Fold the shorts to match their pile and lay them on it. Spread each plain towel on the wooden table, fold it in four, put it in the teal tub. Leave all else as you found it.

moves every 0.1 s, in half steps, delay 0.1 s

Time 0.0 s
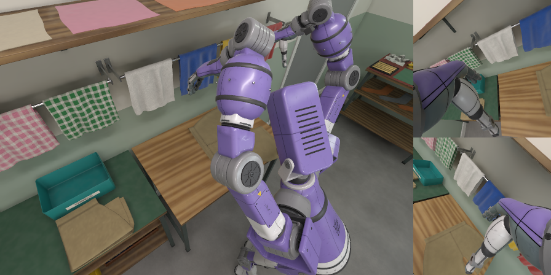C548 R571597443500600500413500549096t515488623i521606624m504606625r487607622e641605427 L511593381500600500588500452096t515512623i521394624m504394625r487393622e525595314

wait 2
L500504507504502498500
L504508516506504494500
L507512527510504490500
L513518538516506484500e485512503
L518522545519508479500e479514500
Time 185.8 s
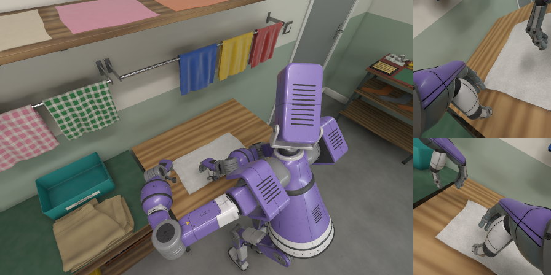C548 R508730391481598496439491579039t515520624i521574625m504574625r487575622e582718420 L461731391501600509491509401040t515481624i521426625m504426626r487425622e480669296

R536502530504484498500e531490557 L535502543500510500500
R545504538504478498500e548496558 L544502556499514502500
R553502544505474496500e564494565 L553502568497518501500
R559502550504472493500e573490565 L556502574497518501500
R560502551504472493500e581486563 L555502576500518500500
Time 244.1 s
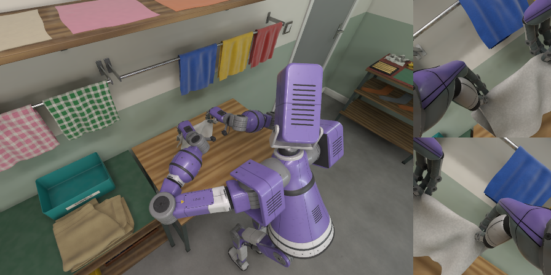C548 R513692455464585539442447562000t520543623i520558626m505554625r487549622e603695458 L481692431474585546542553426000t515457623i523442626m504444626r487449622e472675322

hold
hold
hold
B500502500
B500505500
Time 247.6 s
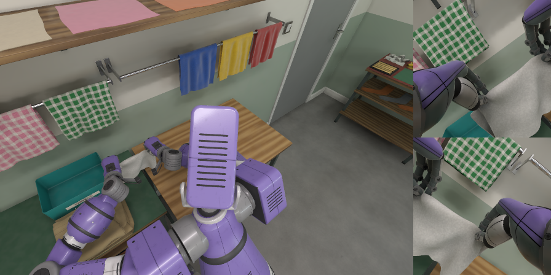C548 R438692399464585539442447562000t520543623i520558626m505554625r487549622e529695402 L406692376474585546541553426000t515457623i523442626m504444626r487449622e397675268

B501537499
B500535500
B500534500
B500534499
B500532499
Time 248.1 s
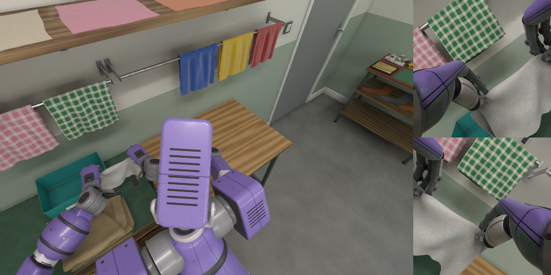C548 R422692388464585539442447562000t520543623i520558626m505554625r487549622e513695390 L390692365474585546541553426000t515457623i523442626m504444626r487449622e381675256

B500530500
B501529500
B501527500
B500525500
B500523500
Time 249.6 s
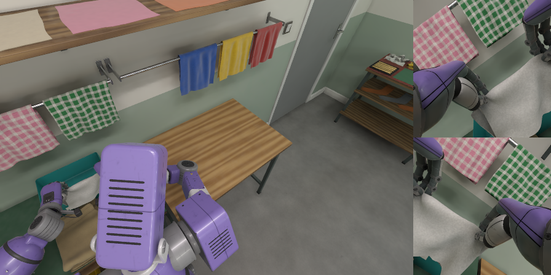C548 R396692369465585539443447562000t520543623i520558626m505554625r487549622e487695371 L364692346474585546541553426000t515457623i523442626m504444626r487449622e354675237

B511507500
B525514500
R489504503500500500500 B537520500
R490506506 B543523499
B541523499
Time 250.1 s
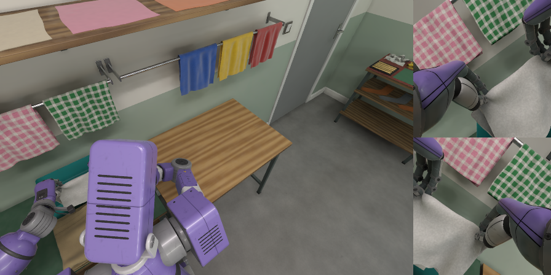C548 R386692373464584540443447562000t520543623i520558626m505554625r487549622e477695376 L354692350474585546541553426000t515457623i523442626m504444626r487449622e344675241

B533519500
B519511500
hold
hold
hold
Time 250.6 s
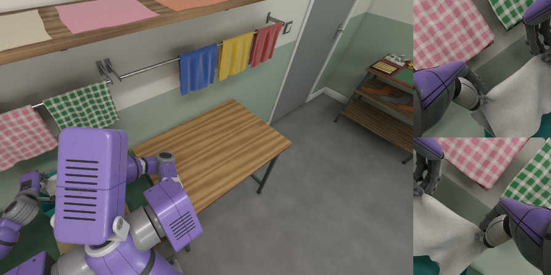C548 R370693381465585539443447563000t520543623i520558626m505554625r487549622e461695382 L338692358475585546541553426000t515457623i523442626m504444626r487449622e329675249

hold
hold
hold
hold
hold
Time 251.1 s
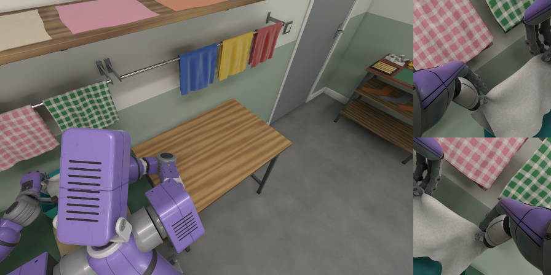C548 R371692380464585540443447562000t520543623i520558626m505554625r487549622e462695382 L339692357474585546541553426000t515457623i523442626m504444626r487449622e329675248

hold
hold
hold
hold
hold
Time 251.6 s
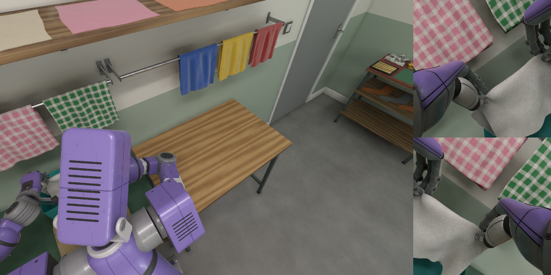C548 R371692380464585540443447562000t520543623i520558626m505554625r487549622e462695382 L339692357474585546541553426000t515457623i523442626m504444626r487449622e329675248

hold
hold
hold
hold
hold
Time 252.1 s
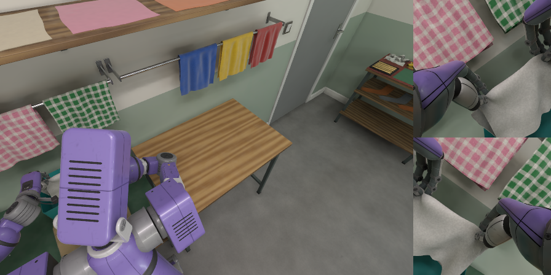C548 R371692380464585540443447562000t520543623i520558626m505554625r487549622e462695382 L339692357474585546541553426000t515457623i523442626m504444626r487449622e329675248

hold
hold
hold
hold
hold
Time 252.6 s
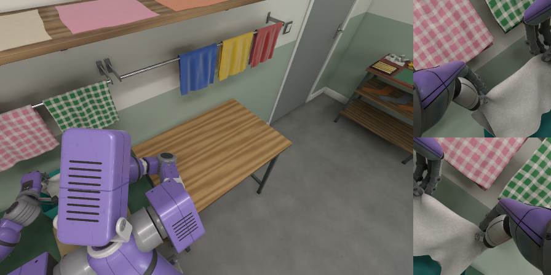C548 R371692380464585540443447562000t520543623i520558626m505554625r487549622e462695382 L339692357474585546541553426000t515457623i523442626m504444626r487449622e329675248

hold
hold
hold
hold
hold
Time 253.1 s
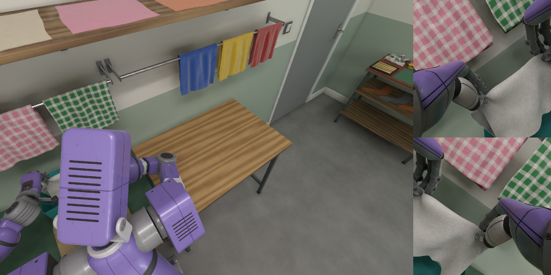C548 R371692380464585540443447562000t520543623i520558626m505554625r487549622e462695382 L339692357474585546541553426000t515457623i523442626m504444626r487449622e329675248

hold
hold
hold
R494502503502500504500 L494502503503500502500
R484504507508500507500 L484504507509500505500
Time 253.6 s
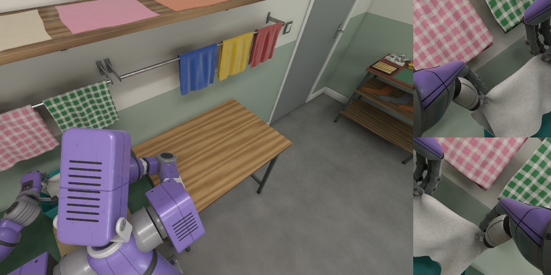C548 R371692380464585540443447562000t520543623i520558626m505554625r487549622e462695382 L339692357474585546541553426000t515457623i523442626m504444626r487449622e329675248

R473506510513498510500 L474506508514500508500
R465506512515498513500 L466508510518498508500
R463508516516498516500i499474488 L464510514522498510500
R467510520515498518500 L467514518522500513500
R474520522513500514500 L475522520516500509500
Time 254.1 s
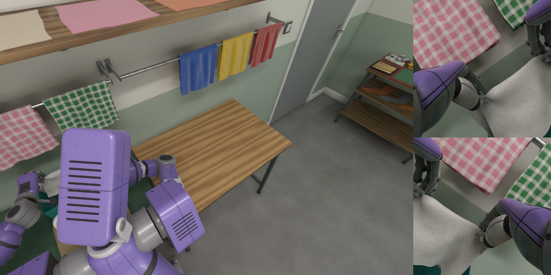C548 R363694383456576548448435555000t520543623i521558626m505555625r487549622e462698381 L332693360468576557537565434000t515457623i523442626m504444626r487449622e330679245

R481530521508500507500e506510497 L484530520509500505500
R485540519504498505500e509510496 L485540521507500504500
R488544521504500505500e508514493 L485546521
R484544523 L484544523502500501500
R480538526498500499500 L483538525500500500500
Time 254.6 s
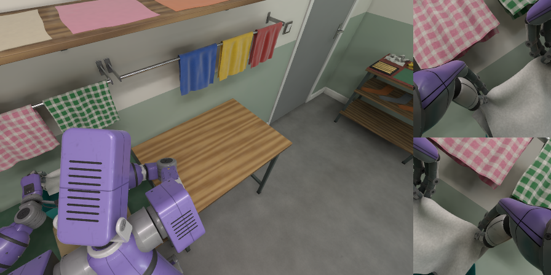C548 R358702389450568553454427550000t521543623i522558626m505555626r487549622e463701379 L326702366464568564533573441000t515457623i523442626m504444626r487449622e332686248

R479534527496500495500 L479532527497500498500
R478528529494500494500 L476528530493500496500
R476526533492500493500 L475524534491500495500e496496535
R475524534492500493500 L475524534490500494500
R474522536491500492500 L474522533490500494500
